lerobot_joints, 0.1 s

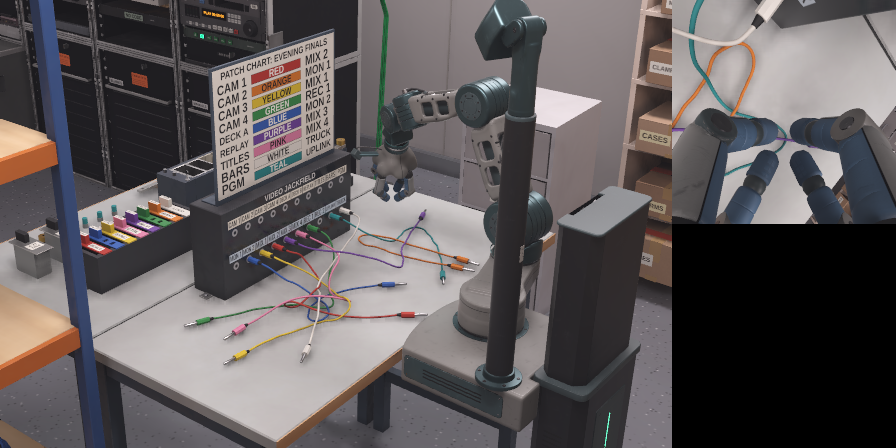R joints 75 -68 17 101 20 41 70, 548 -301 985, 28 -29 -92, -8 -96 28, 23, tips 0 -21 158, 21 0 158, 0 21 158, -20 0 158. Torso joints 577. Base. Camera -863 1605 2016, 58 -69 -43, -77 -64 0
{"j1.pos": 74.5, "j2.pos": -68.4, "j3.pos": 17.4, "j4.pos": 101.3, "j5.pos": 20.0, "j6.pos": 41.1, "j7.pos": 70.4, "grip.pos": 14, "thumb_x.pos": 0.0, "thumb_y.pos": -20.5, "thumb_z.pos": 157.5, "index_x.pos": 20.5, "index_y.pos": 0.0, "index_z.pos": 157.7, "middle_x.pos": 0.0, "middle_y.pos": 21.1, "middle_z.pos": 157.9, "ring_x.pos": -20.4, "ring_y.pos": 0.0, "ring_z.pos": 157.8, "t1.pos": 577.5, "forward.pos": 0.0, "left.pos": 0.0, "turn_left.pos": 0.0}

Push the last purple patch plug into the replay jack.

{"j1.pos": 73.4, "j2.pos": -59.2, "j3.pos": 22.0, "j4.pos": 93.6, "j5.pos": 19.2, "j6.pos": 47.4, "j7.pos": 70.6, "grip.pos": 14, "thumb_x.pos": 0.0, "thumb_y.pos": -20.4, "thumb_z.pos": 157.6, "index_x.pos": 20.4, "index_y.pos": 0.0, "index_z.pos": 157.7, "middle_x.pos": 0.0, "middle_y.pos": 21.0, "middle_z.pos": 157.9, "ring_x.pos": -21.0, "ring_y.pos": 0.0, "ring_z.pos": 158.0, "t1.pos": 577.3, "forward.pos": 0.2, "left.pos": 0.0, "turn_left.pos": 0.0}
